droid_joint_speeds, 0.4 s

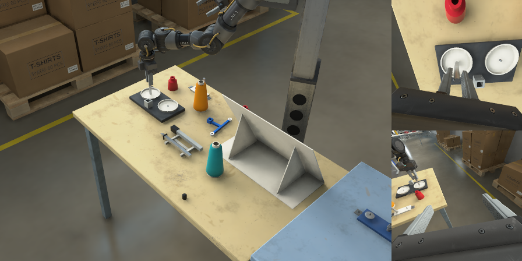R joints 6 61 -51 111 4 -5 -141, 461 -277 251, 69 58 -42, 67 -73 10, 110. L joints 26 -4 -3 59 24 -85 24, 564 235 96, -1 0 -100, -68 73 0, 21. Torso joints 940. Camera -158 1782 1211, 23 -73 -64, -95 -31 1

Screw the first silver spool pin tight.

[0.00, 0.00, 0.00, 0.00, 0.00, 0.00, 0.00, 0.00, 0.07, -0.08, 0.05, -0.12, 0.50, 0.09, 0.57, 0.81, 0.000]
